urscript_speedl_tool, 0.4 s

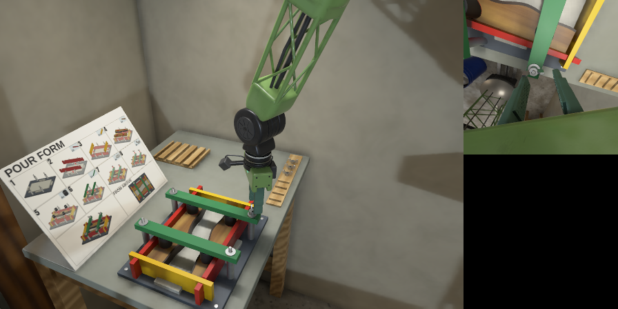R 61 546 653, 0 100 1, -16 -1 99, 43. Base. Camera 663, 0 51 86, 100 0 0

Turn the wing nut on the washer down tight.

speedl(in_tool([0.088, 0.037, 0.002, 0.01, 0.01, -0.58]), a=5)
rq_move(147)
set_base([0.000, 0.000, 0.000])
